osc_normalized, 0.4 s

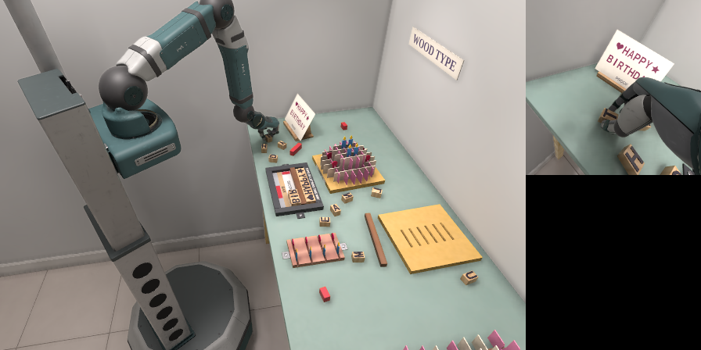R 573 82 24, 11 27 -96, 97 -25 4, 9, tips 14 29 124, 15 64 125, 6 44 74. Base. Camera -128 -844 824, 44 61 -66, 79 -62 -5

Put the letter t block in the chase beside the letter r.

[-0.006, -0.004, -0.011, 0.300, -0.109, -0.301, 0.83, 0.000, 0.000, 0.000, 0.000, 0.000, 0.000, 0.000, 0.000, 0.000, 0.000, 0.000, 0.000]
